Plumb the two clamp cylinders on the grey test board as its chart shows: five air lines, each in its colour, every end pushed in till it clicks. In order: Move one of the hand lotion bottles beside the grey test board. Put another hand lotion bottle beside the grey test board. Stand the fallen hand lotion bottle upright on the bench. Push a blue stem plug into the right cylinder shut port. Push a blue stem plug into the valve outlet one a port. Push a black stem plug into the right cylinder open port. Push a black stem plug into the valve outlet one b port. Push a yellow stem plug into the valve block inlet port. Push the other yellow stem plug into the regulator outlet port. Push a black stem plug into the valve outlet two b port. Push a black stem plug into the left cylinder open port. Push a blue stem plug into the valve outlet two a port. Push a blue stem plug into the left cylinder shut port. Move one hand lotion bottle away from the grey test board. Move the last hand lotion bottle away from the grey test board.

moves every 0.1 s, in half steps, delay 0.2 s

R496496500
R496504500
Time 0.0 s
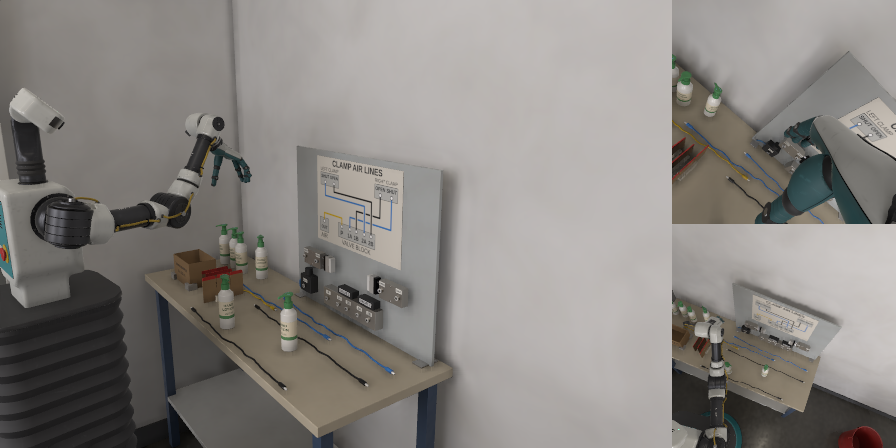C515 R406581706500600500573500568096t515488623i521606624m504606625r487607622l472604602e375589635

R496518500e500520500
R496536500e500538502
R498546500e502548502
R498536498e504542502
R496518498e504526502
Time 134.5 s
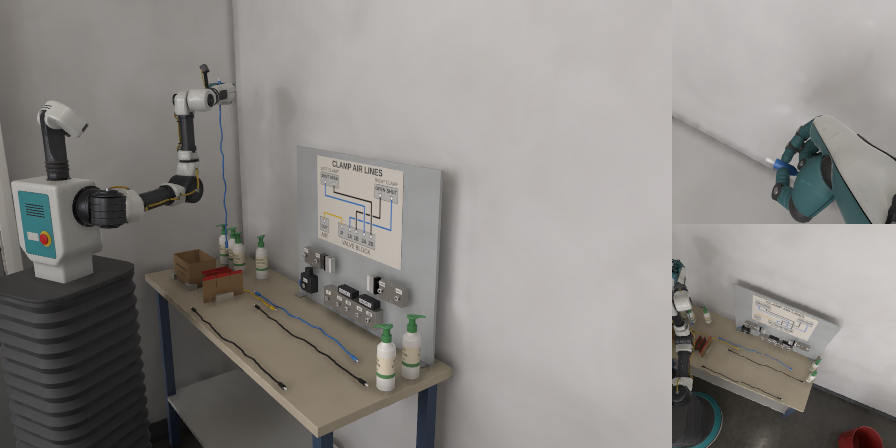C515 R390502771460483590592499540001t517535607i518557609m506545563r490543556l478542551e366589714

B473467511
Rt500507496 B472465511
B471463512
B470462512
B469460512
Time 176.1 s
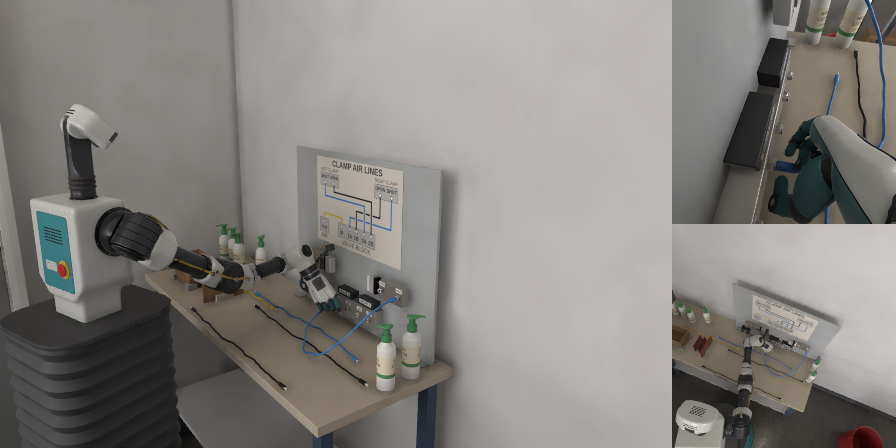C515 R497686679531586541543526414014t516526606i517568608m506544572r490541562l478540556e413637624

R482458481
R487470487i500499500r500499501l501500501
Rr500499501
Rr500499501
Rl500499501
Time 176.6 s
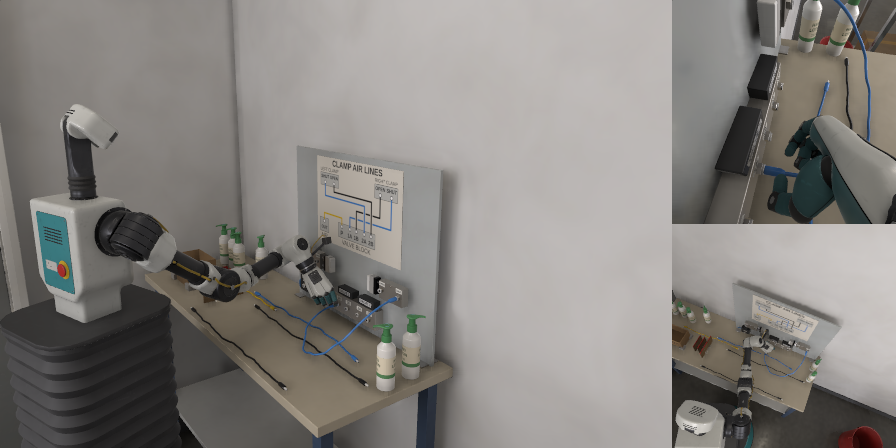C515 R494678675531586541543526414013t517527606i517567608m506543574r490541565l478540558e411642622

R496496498
hold
R496496498l501500501
R494488494
R487474487500496500500
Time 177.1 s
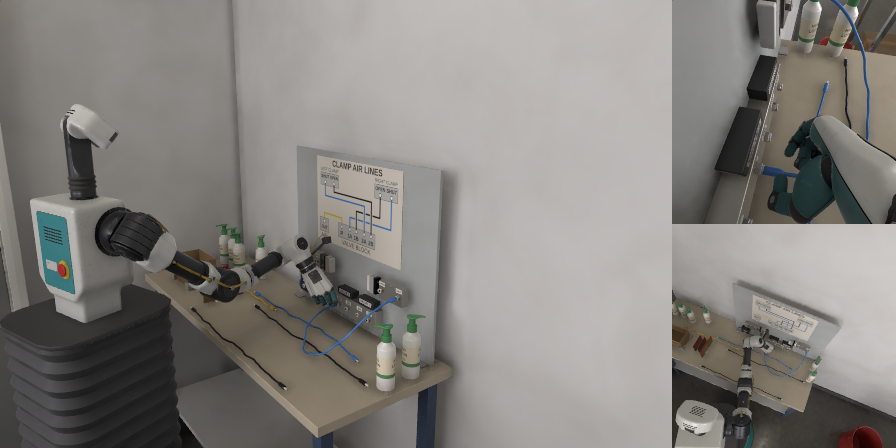C515 R494678675531586541543526414013t517527606i517567608m506543574r490540566l478539559e411642622

R479468484502488500500
R471474484504480500500
R467488487504474500500
R467500489506468498500
R467504487506466496500
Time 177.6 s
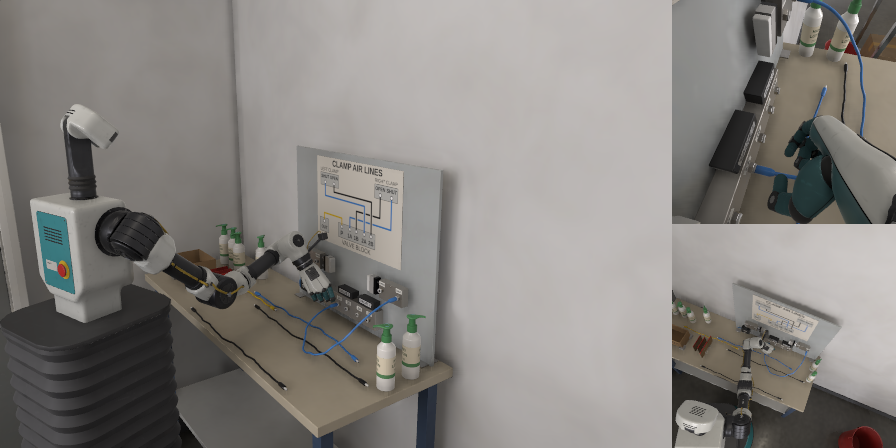C515 R489674672526585545551528419013t517527606i517567608m506543574r490540566l479539560e407649617

R466502481506466494500
R462496479505468492500
R460490477507468491500
R458484481506470494500
R463482483504476496500
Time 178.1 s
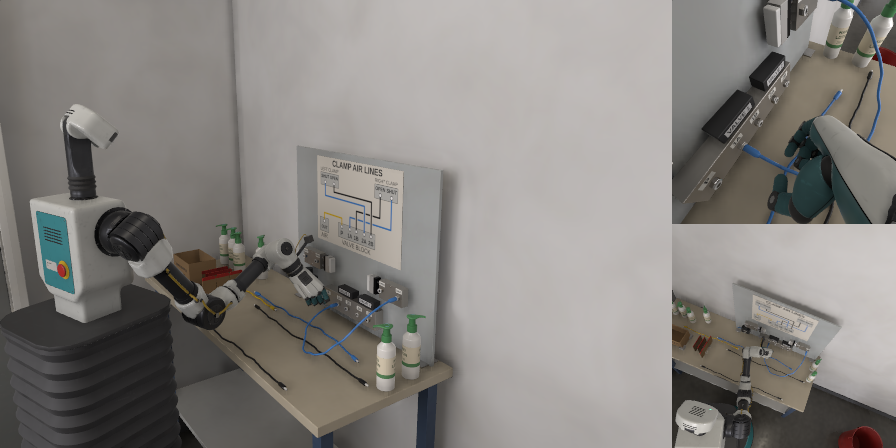C515 R481674668516582555573528438013t517527606i517567608m506543574r490540566l479539560e399660605

R471484490504484496500
R484492495502492498500
hold
R498496500
hold
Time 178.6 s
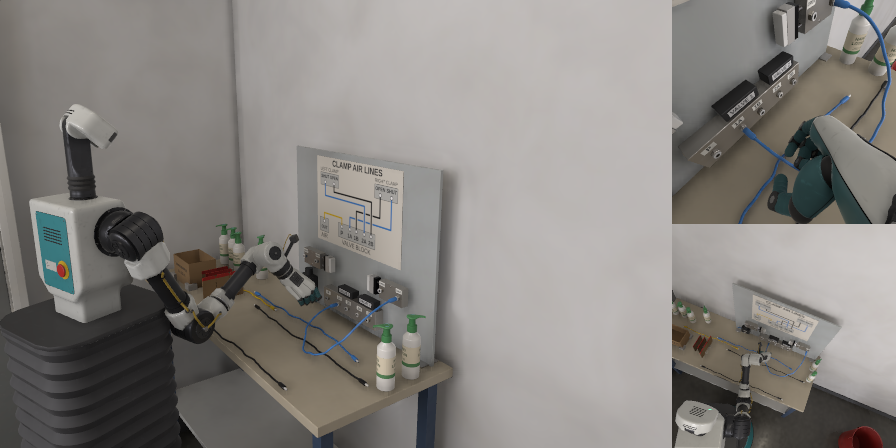C515 R474672666509580560583527451013t517527606i517567608m506543574r490540566l479539560e395664601

B500500501
B498501509
B495503525
B491505542
B488507555
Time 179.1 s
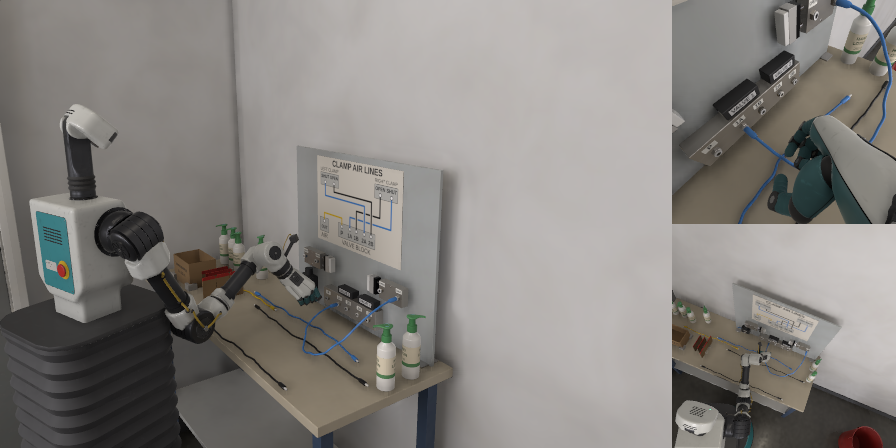C515 R473672668508580560584527452013t517527606i517567608m506543574r490540566l479539560e394663602

B485508564
B484508569
B485507567
B487506559
B490505547
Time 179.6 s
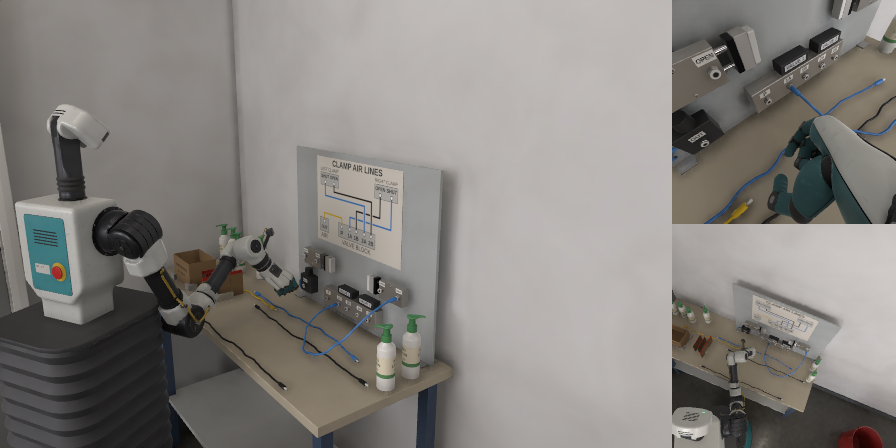C515 R445671692495580560592527472013t517527606i517567608m506543574r490540566l479539560e383664611

B493504532
B497502514
hold
hold
R495512508500492496500 B500500500
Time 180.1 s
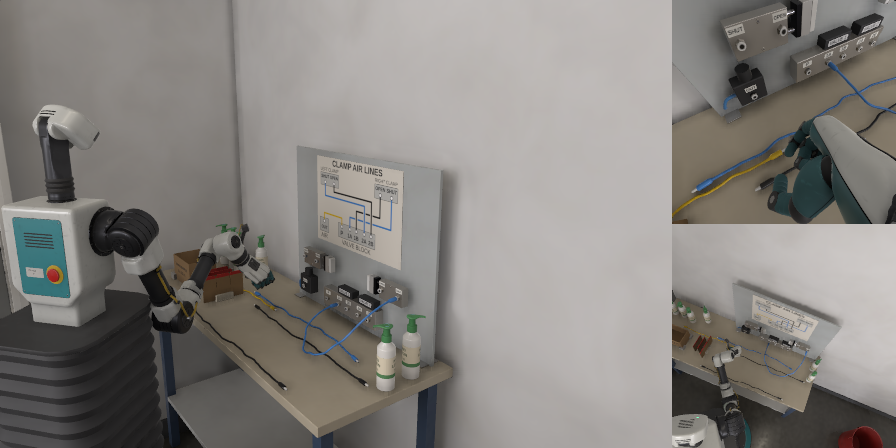C515 R429671702488580559595527483013t517527606i517567608m506543574r490540566l479539560e378663614

R487528515498482494500
R483540517497474492500
R485538517501468490500
R489534513503466490500
R492524507503464490500
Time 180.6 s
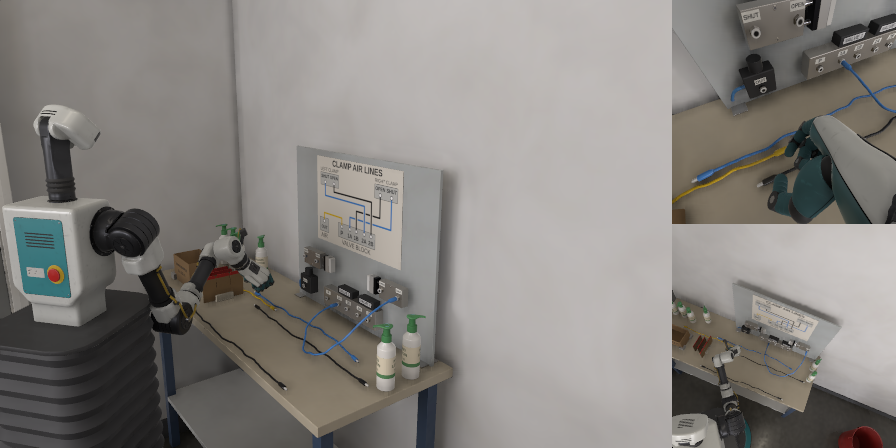C515 R427678705484581556597523495013t517527606i517567608m506543574r490540566l479539560e377665611

R494514504503464490500
R494508504505464490500
R492504507505464490500
R491504509503466488500
R491504513503466486500
